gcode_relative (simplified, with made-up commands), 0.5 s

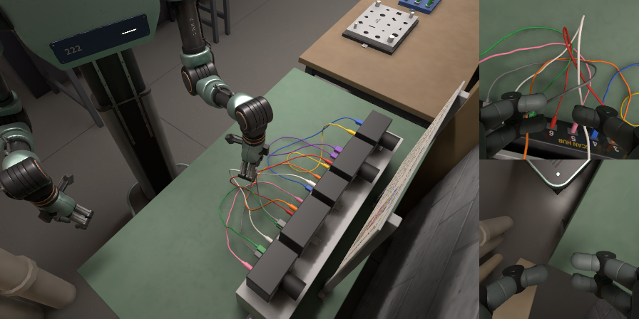R 332 -280 171, 0 0 -100, 65 76 0, 21, tips 0 -19 130, 12 19 130, -12 18 131. L 459 225 184, 4 0 -100, -54 84 -2, 23, tips 0 21 129, 12 -20 130, -12 -19 130. Base. Camera 866 -60 954, -49 29 -82, 52 85 -2

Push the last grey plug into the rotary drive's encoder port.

T1 G91 G1 X0.2 Y0.3 Z0.1 A0.0 B0.0 C0.0 S20.7
T2 G91 G1 X-105.1 Y46.4 Z-10.4 A-0.2 B1.0 C6.5 S23.1
